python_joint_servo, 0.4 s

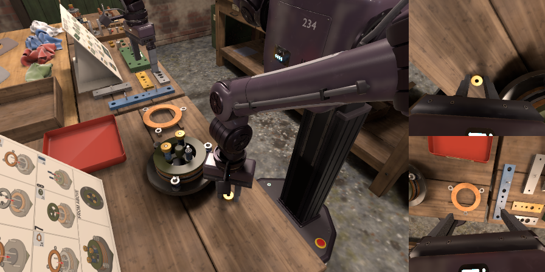R joints 153 57 -141 111 -85 29 -60, 427 -335 202, 0 1 -100, 19 -98 -1, 110. L joints 117 28 -129 122 -56 7 45, 381 118 16, 0 0 -100, 74 -68 0, 31. Torso joints 691. Base. Camera 574 424 537, -30 -68 -66, -90 44 -5
right.servo_j([2.665, 0.996, -2.469, 1.937, -1.480, 0.513, -1.050])
right.gripper.move(0.110)
left.servo_j([2.045, 0.492, -2.258, 2.129, -0.983, 0.126, 0.786])
left.gripper.move(0.031)
torso.move(0.691)
base.move(0.000, 0.000, 0.000)

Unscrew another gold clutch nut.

right.servo_j([2.664, 0.997, -2.470, 1.937, -1.479, 0.511, -1.049])
left.servo_j([2.055, 0.493, -2.255, 2.134, -0.987, 0.136, 0.775])
left.gripper.move(0.038)
